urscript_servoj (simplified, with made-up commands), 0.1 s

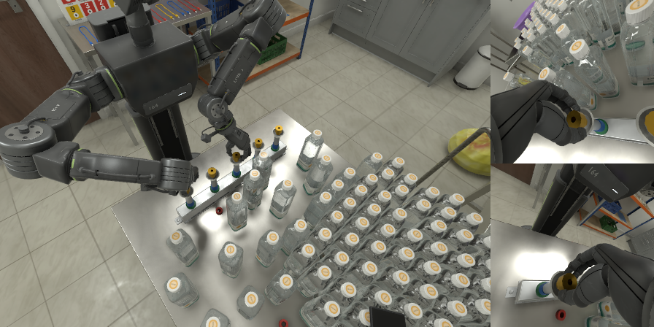R joints 113 38 -116 96 136 -80 -100, 447 -140 168, 12 -7 -99, -82 55 -14, 23, tips 13 21 105, 20 57 106, 6 56 106, -8 34 56, -18 33 50. L joints 130 14 -127 117 93 -71 129, 449 58 168, -11 -8 -99, -79 -59 14, 24, tips 12 -19 105, 21 -56 106, 5 -56 106, -8 -33 55, -18 -33 50. Torso joints 685. Base. Camera 831 -242 823, -43 38 -82, 64 77 3
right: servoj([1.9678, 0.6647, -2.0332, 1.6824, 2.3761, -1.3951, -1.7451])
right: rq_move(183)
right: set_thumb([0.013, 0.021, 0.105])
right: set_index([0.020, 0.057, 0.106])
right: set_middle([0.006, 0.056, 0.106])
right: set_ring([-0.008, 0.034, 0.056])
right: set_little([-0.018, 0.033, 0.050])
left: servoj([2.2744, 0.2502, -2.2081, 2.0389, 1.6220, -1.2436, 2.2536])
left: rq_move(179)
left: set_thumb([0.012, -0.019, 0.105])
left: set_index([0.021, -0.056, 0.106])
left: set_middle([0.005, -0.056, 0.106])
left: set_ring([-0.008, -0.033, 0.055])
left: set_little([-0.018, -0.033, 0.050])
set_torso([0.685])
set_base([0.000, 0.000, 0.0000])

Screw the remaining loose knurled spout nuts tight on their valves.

right: servoj([1.9688, 0.6651, -2.0344, 1.6810, 2.3758, -1.3949, -1.7428])
right: rq_move(233)
right: set_thumb([0.013, 0.030, 0.102])
right: set_index([0.019, 0.048, 0.104])
right: set_middle([0.005, 0.052, 0.104])
right: set_ring([-0.008, 0.034, 0.054])
right: set_little([-0.017, 0.033, 0.050])
left: servoj([2.2728, 0.2487, -2.2068, 2.0384, 1.6248, -1.2443, 2.2524])
left: rq_move(231)
left: set_thumb([0.013, -0.029, 0.103])
left: set_index([0.019, -0.053, 0.104])
left: set_middle([0.005, -0.053, 0.104])
left: set_little([-0.018, -0.033, 0.049])
set_base([0.000, 0.000, -0.0002])
